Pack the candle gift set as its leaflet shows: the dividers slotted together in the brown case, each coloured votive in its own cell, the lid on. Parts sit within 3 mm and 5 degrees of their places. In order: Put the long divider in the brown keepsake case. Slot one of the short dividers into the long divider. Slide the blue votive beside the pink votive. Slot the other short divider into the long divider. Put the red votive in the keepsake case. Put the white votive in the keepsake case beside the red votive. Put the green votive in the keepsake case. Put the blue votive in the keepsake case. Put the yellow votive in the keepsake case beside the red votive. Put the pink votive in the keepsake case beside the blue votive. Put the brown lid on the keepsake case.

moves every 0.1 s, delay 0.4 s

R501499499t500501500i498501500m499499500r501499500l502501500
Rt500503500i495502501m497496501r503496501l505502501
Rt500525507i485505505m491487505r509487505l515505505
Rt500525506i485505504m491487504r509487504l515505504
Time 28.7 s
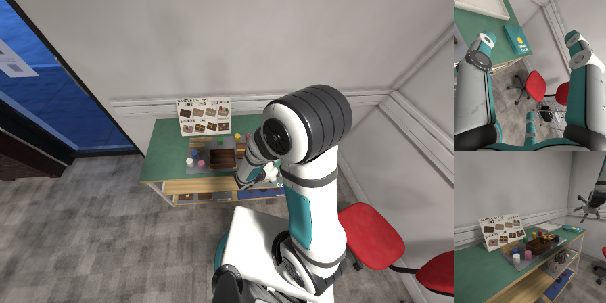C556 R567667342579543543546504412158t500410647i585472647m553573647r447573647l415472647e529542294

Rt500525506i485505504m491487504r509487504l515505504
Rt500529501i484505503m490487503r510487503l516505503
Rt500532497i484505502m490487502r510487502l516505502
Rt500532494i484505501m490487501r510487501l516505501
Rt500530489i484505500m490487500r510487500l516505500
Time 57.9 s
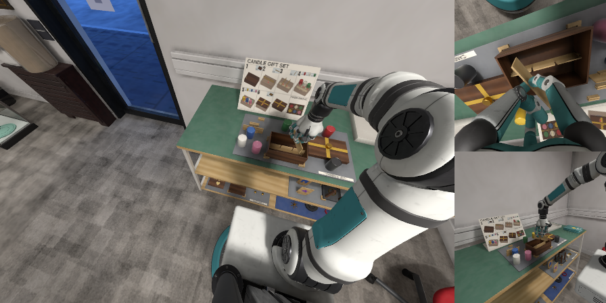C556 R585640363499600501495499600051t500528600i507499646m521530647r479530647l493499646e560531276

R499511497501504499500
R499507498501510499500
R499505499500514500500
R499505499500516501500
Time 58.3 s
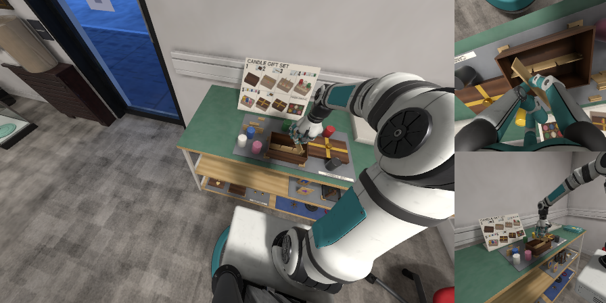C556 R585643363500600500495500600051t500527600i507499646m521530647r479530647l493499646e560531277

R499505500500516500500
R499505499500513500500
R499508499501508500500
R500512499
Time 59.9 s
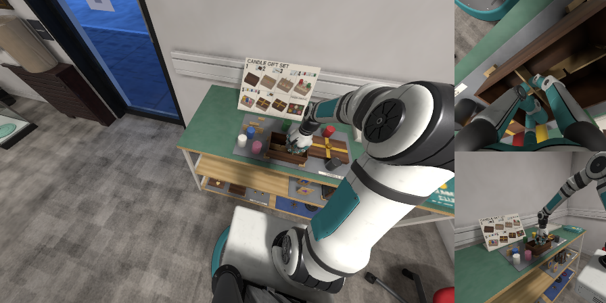C556 R584659363500600501527499596051t500528600i507499646m521530647r479530647l493499646e562534284

Ri506498501l494498501
Ri506498501l494498501
Ri506497500l494497500
hold
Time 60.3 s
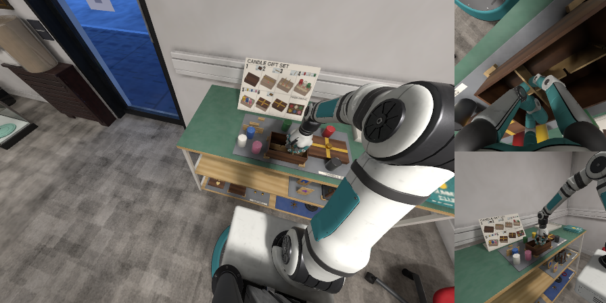C556 R584659363500600501527499596051t500528600i509498646m521530647r479530647l491498646e562534285

hold
hold
hold
hold
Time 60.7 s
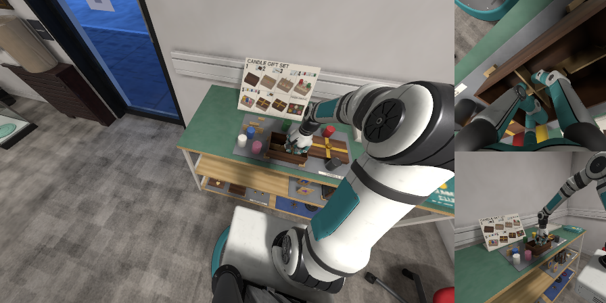C556 R584660363500600501527499596051t500528600i515496647m521530647r479530647l485496647e562534285

hold
R500492499
R500485499
R500477499
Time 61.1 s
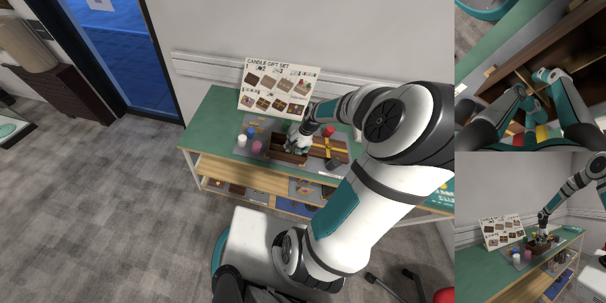C556 R584660363500600501527499596051t500527600i518494647m521530647r479530647l482494647e562534285

R498473501500501500500
R487477506505506499500
R476483512511512497500
R469485515514516496500
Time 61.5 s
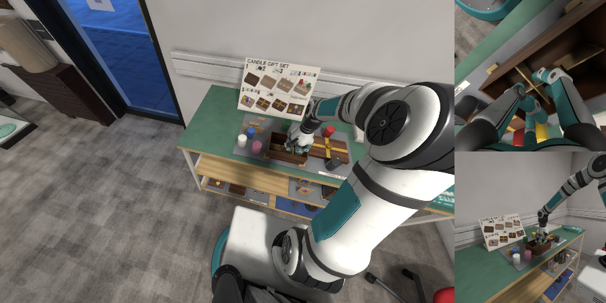C556 R584655363501600501527499596051t500528600i518494647m521530647r479530647l482494647e562533283

R467486517515517496500
R467490517515517496500
R466494517515516496500
R465497518513516496500
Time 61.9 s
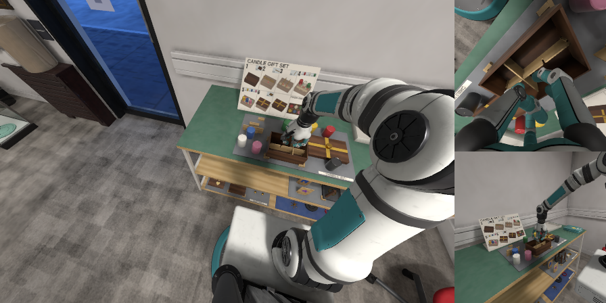C556 R577646367505599512539487591051t500527600i518494647m521530647r479530647l482494647e558531276

R464499519510517497500
R461501522505519496500
R458503524501520496500
R457507525499521496500
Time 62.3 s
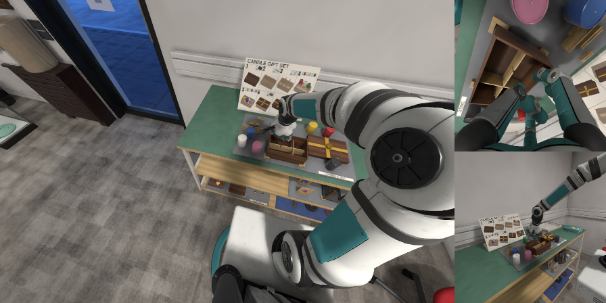C556 R562642376517594530558466574051t500528600i518494647m521530647r479530647l482494647e553529271

R459510524498521496500
R467510519499517497500
R476507513499512498500
R487502507500506499500
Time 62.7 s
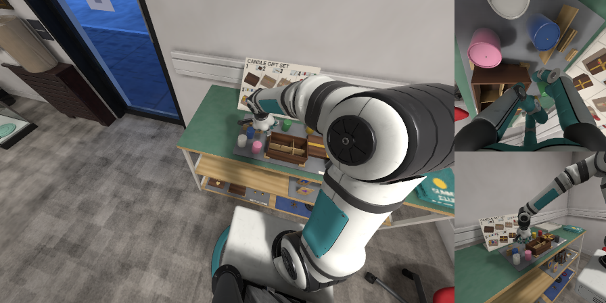C556 R544644386532590529574457552051t500528600i518494647m521530647r479530647l482494647e546532281

R496500502500502500500
hold
hold
Ri505498500m504505500r496505500l495498500
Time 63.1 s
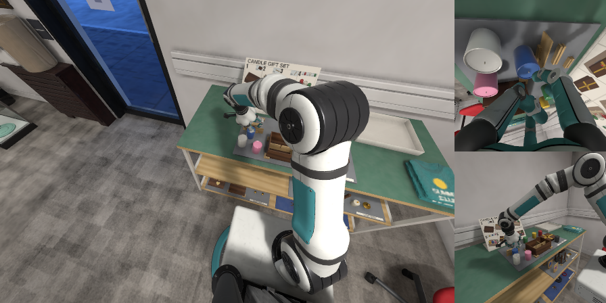C556 R532648393542589518582455535051t500528600i518494647m521530647r479530647l482494647e537542297

Ri506498500m509511502r491511502l494498500
Ri506498499m509512502r491512502l494498499
Ri506498499m509512501r491512501l494498499
Ri507498499m509513500r491513500l493498499
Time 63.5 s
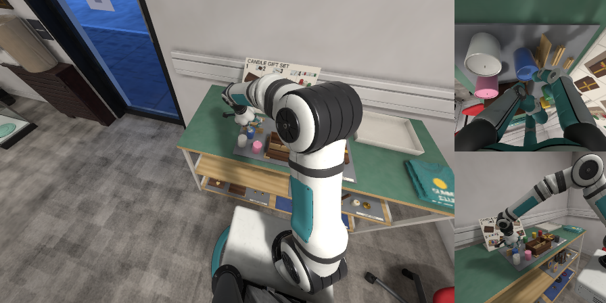C556 R531648394542589517582455535051t500528600i518494647m521530647r479530647l482494647e536543299

Ri508497500m509513500r491513500l492497500
Ri509497501m509513499r491513499l491497501
Ri509497501m509513498r491513498l491497501
Rm509513497r490513497
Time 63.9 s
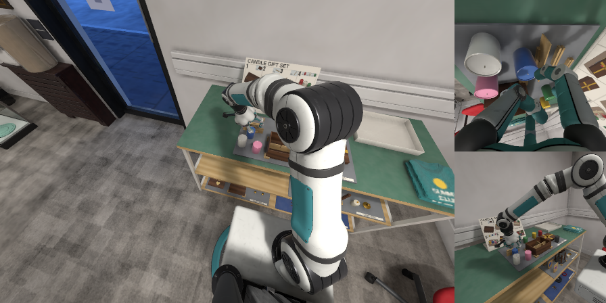C556 R531648394542589517582455535072t500527600i524492645m531543649r469543649l476492645e536543298

Rm509513497r491513497
Rm509512496r491512496
Rm509512495r491512495
Rm509512494r491512494
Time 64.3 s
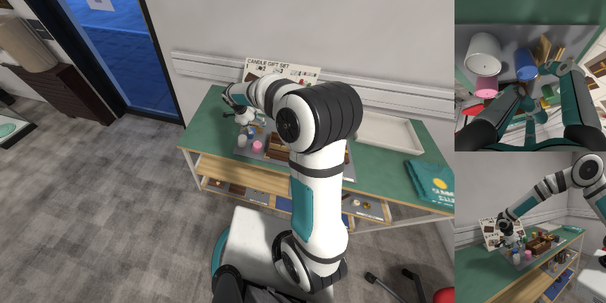C556 R531648394542589517582455535097t500528600i534489646m542558648r458558648l466489646e536543298

Rm509512493r491512493
Rt500500499m509511493r491512493
Rt500500498m507509494r493509494
Rm505506496r495507496
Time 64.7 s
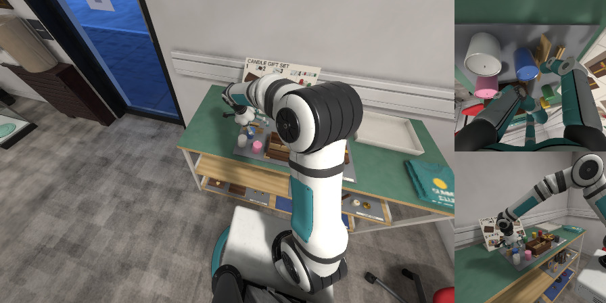C556 R531648394542589517582455535118t500527600i537488646m551571644r449571644l463488646e536543298

Rt500501500m503505497r496505496
Rt500500501m503504498r497504497
Rt500500502m503504498r497504497
Rt500500501m503504498
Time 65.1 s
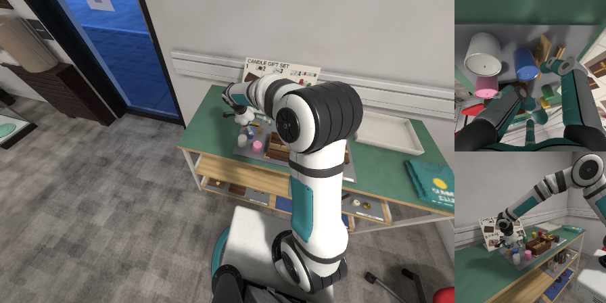C556 R531648394542589517582455535141t500528599i537488646m561584637r439585637l463488646e536543298

Rt500500499m503504497r497504498
Rt500500498m503504496r497504497
Rt500500499m502503497r497504497
Rt500500501
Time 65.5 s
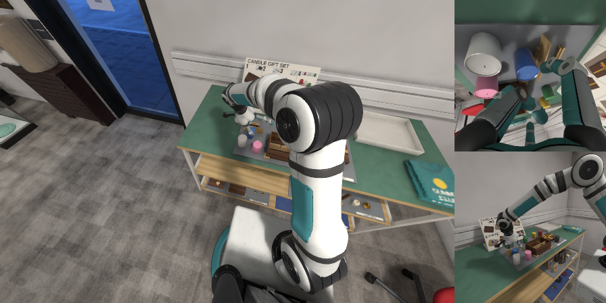C556 R531648394542589517582455535151t500528600i537488646m566591633r434590633l463488646e536543298

Rt500500502r499501499
hold
hold
Rt500500501
Rt500500503
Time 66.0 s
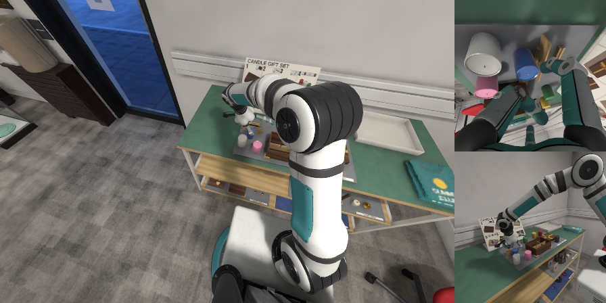C556 R531648394542589517582455535158t500528599i537488646m568593630r431595629l463488646e536543298

Rt500500504
Rt500500505
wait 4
R504506500
R508513502
R508514502
R506511501
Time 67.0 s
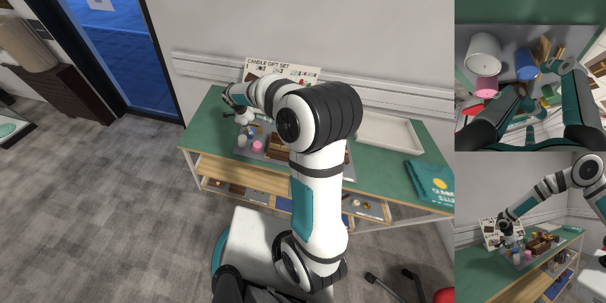C556 R531648394542589517582455535158t500528606i537488646m568594630r431595629l463488646e536543298

R504505500
hold
hold
hold
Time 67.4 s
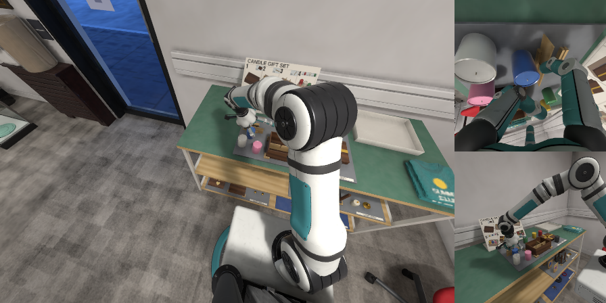C556 R534653395542589517582455535158t500528606i537488646m568594630r431595629l463488646e536544301

Ri493502501l507502501
hold
Ri492503500l508503500
Ri494502499l506502499
Rl506502499
